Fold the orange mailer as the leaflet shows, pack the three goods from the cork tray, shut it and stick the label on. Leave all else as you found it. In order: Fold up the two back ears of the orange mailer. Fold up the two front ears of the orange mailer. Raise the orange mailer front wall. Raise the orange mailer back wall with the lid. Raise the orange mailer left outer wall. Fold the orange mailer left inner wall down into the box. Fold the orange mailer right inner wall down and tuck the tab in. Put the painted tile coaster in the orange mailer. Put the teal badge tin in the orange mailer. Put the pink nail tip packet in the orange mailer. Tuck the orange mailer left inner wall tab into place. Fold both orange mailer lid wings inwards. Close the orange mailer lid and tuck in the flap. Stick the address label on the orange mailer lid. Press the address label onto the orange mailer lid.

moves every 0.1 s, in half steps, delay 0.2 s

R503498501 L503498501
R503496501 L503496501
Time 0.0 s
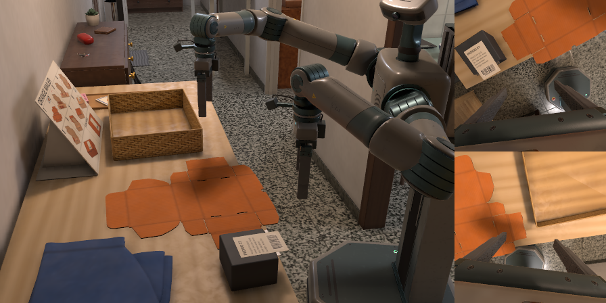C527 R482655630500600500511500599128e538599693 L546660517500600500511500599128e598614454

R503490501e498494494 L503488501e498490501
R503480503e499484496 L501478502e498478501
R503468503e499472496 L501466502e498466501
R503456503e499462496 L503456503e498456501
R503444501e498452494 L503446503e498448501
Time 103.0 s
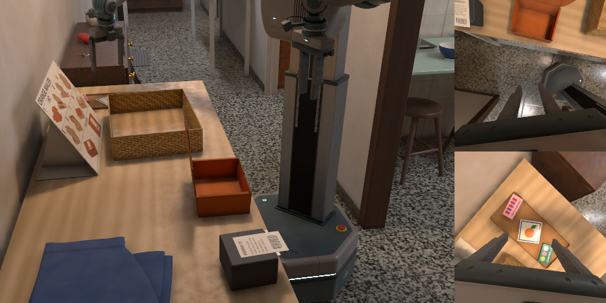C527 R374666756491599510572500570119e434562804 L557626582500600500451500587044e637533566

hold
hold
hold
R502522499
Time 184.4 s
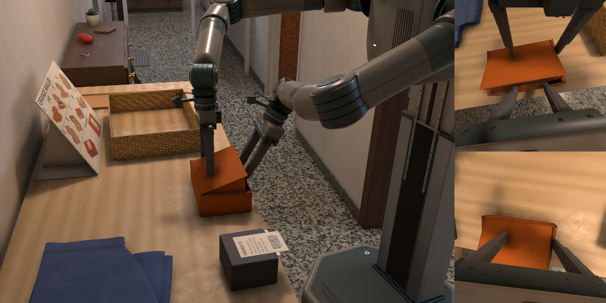C527 R485679574503599485485515598121e500578660 L511681571453588493484500599069e560597497

hold
hold
R504510499505498502500 L509496501
R504512499510496503500 L520492501501500502500
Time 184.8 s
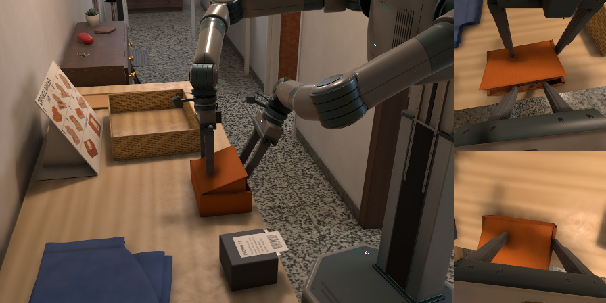C527 R485679574503599485484515598121e500578660 L511681571454588492484500599069e560597497

R504516499514494503500 L531482497498498507500
R504516499517496504500 L541474490499498513491e507500484
R502518499517498504500 L552464484497496520500
R501518497517500504500 L557460480496496523500
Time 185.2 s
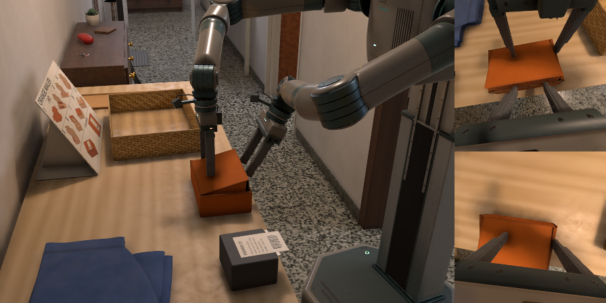C527 R485680574502600492482509598121e500577656 L514679571451587492484500599060e560597496

R501516497512500504500 L545470483497496519500
R502514499510500503500e503502463 L526482490
R502512499505500502500e502502478 L509494496
hold
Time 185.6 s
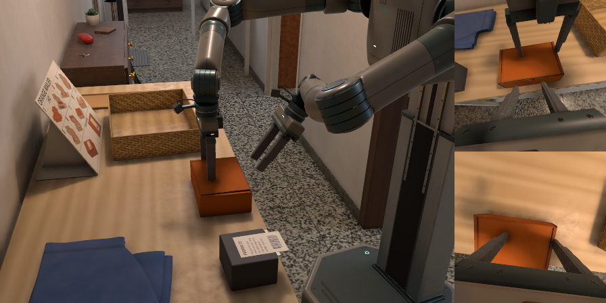C527 R485682574500600500482500598121e500577650 L522674568442581490482499598060e562598493

hold
hold
hold
R501490502 L508496482494506500500
R500470504501496502500 L517494461486510501500
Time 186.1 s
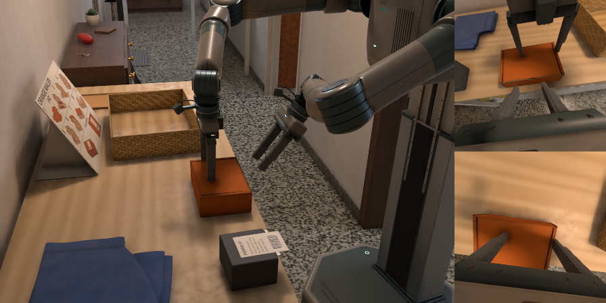C527 R485682574500600500482500598121e500576649 L522674568442581489482500598060e562598494

R497452514498486501500 L529492433475516503500e510468466
R494440528494474500491 L539488414467520504496e513460461
R493442542491466499500 L545486401461524505500e516454453
R489448547489462500482 L547486396459524505497e520456451
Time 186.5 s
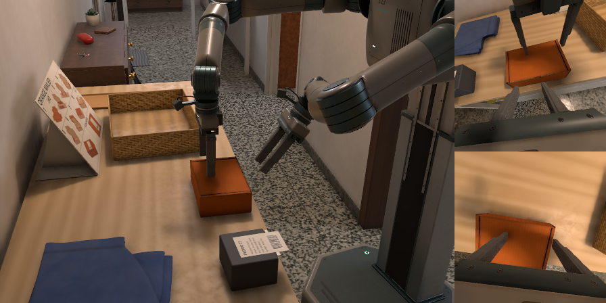C527 R484676576500600499476500597112e499573652 L525673559440578485489510599056e563595489

R487454548487460501500 L546486394459526505500e523456450
R487456548487458501481 L546486392459524505496
R487456548487458501500 L546486392459526505500e546480437
R489456547489460500462 L548486393459524505496e566502422
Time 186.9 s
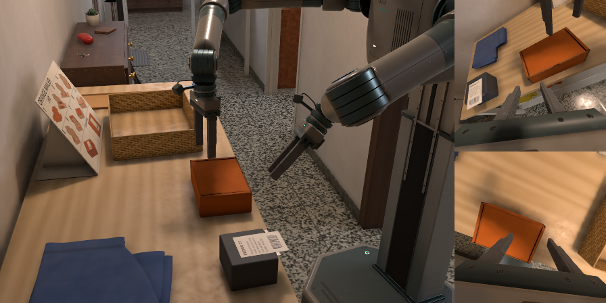C527 R482668584500600493455507589075e500568665 L532671543434572478503532595049e566588481

R492462540491466499500 L548484393459524505500e586516413
R495468530494474500500 L548484393459524505497e601522411
R498480518496482500500 L546484394459524505500e612520409
L546486394459526505496e623512409
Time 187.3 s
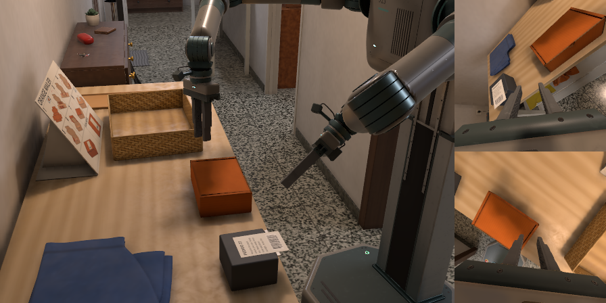C527 R481662591502599487437511577037e501566676 L539668523428563472515555582042e578589468

R501496504 L545486396459526505500e632508414
R501498502500500500500 L544488399459526505497e643504416
L538492406459526505500e642504429
L527498414460526507497e636506442
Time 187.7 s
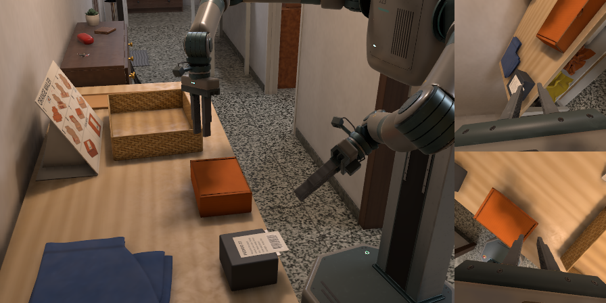C527 R480661592503599486435512575037e502566678 L545666508422555470524570567035e598591453

L513508428460526507500e611510461
L501520442460526507500e589516474
L488530453459526505500e562524489
L477538464459526505500e543530496
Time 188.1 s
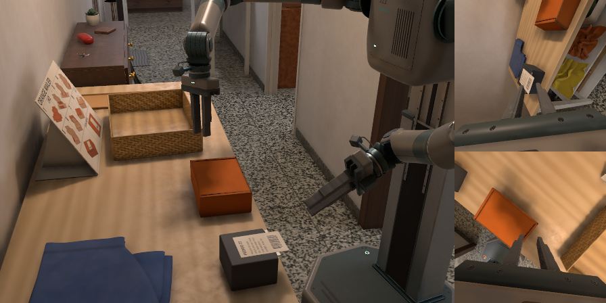C527 R480661592502599486435512575037e502566678 L547667495416545470529584546032e618592445

L473542470459526505500e530532501
L471542475462526506500e526534505
L476536477465522505500e527532504
L480530482474518504500e527528504
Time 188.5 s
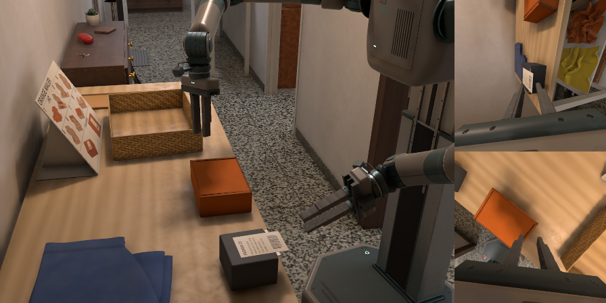C527 R480661592503599486435512575037e502566678 L543674489410536474531593522032e624597444

L489518489484512502500e520516501
L494508496492506501500e509510501
hold
L501500502
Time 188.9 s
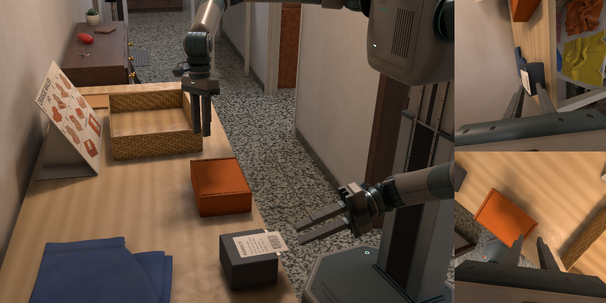C527 R480661592503599486435512575037e502566678 L540678487408531477530595508032e628601445

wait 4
L501498504
hold
hold
L489500498e503504501
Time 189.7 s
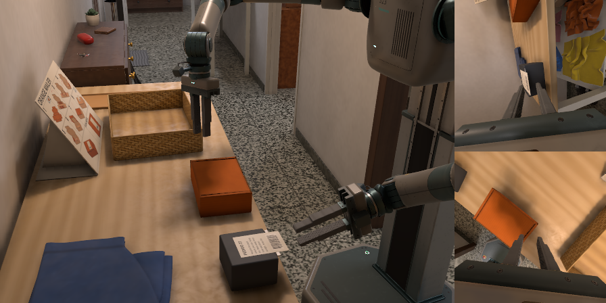C527 R480661592503599486435512575037e502566678 L540678487408531477530595508032e628601445

L473504491500500500497e506512504
L460506486e509516505
R501498502 L456506485500500500497e507518506
L458504486e498512505
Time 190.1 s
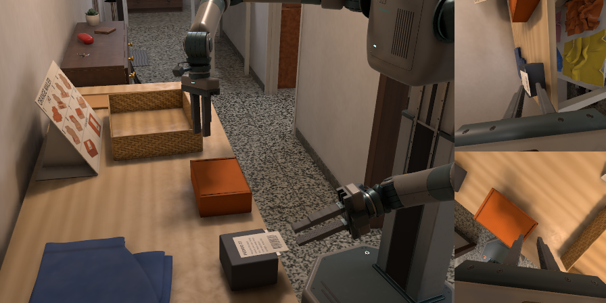C527 R480661592503599486435512575037e502566678 L537679486408531477530595508029e629603445

L463502489
L476500492
hold
hold
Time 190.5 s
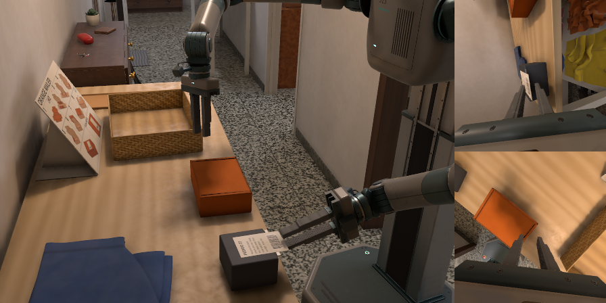C527 R480661592503599486435512575037e502566678 L530680484408531477530595508026e629604446

hold
L501496502500500500474
hold
hold
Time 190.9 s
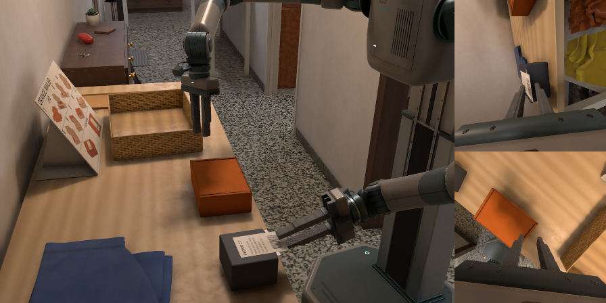C527 R480661592503599486435512575037e502566678 L530680484408531477530595508026e629604446

hold
hold
hold
hold
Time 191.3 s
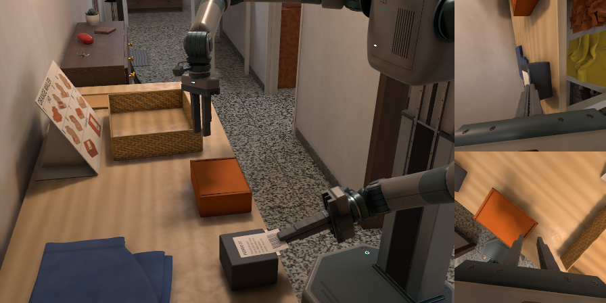C527 R480661592502599486435512575037e502566678 L530678484407529477528596507001e629604446

hold
L508494503
L513478506
L523462508
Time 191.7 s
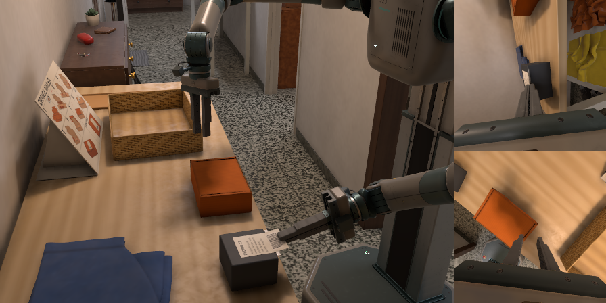C527 R480661592503599486435512575037e502566678 L530678484407529477528596507001e629604446

L532444511
L540430510
L543428517e532464483
L530436544e504484494
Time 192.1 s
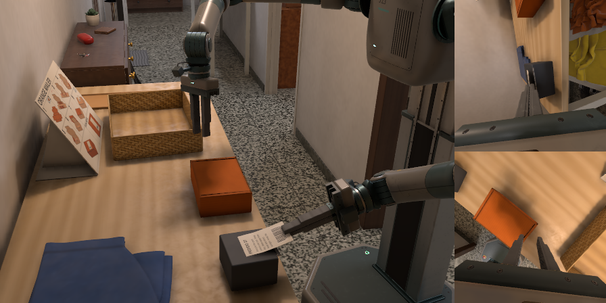C527 R480661592503599486435512575037e502566678 L534671485408531477530595508000e633600443

L508450574e464508508
L478470603500502500500e422536526
L456484618e392554542
L444496625498502501500e377562554
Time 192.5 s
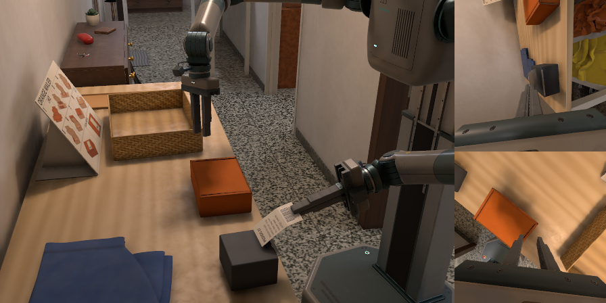C527 R480661592502599486435512575037e502566678 L537662494408531477530595508000e631599444

L441500628498502501500e374564567
L441502628e375564577
L439500629500502500500e382560583
L439502629e388556587
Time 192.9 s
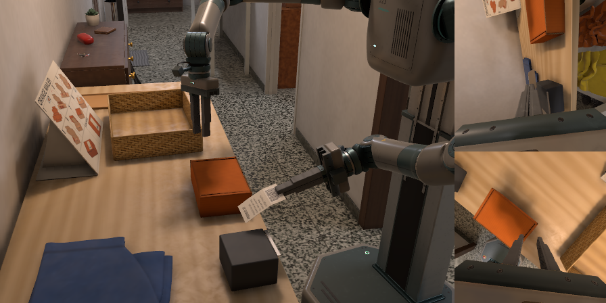C527 R480661592503599486435512575037e502566678 L527662514407531478530595507000e612609454

L438500627500504500500e395548593
R503498501 L438500627e399544598
L439500625e406538599
L440500627501502502500e410536606
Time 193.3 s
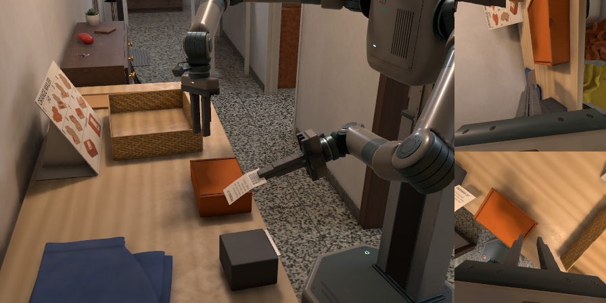C527 R480661592503599486435512575037e502566678 L517663535407531480530595506000e594618469

L440500627e417532607
L440502627502504499500e425526609
L442500621e432520606
L450500603e446516592
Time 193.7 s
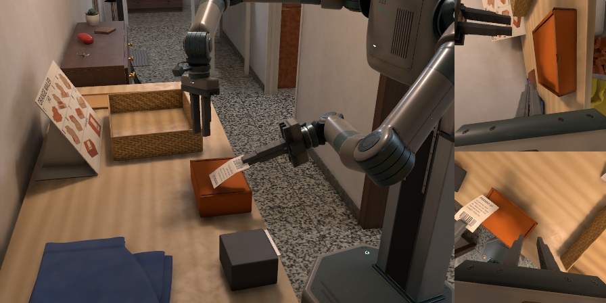C527 R480661592503599486435512575037e502566678 L508663556407531481530595506000e581624487

L462498584500502500500e459512576
L477498552e476506548
hold
hold
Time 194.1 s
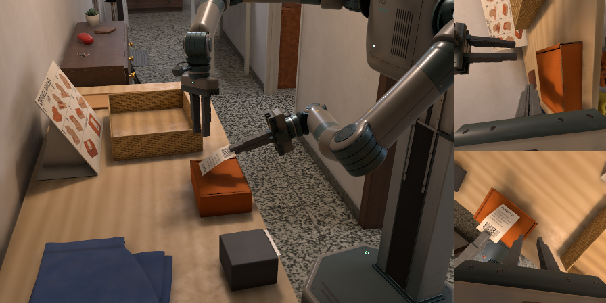C527 R480661592503599486435512575037e502566678 L501663571407531481530595506000e573627501

hold
hold
hold
hold
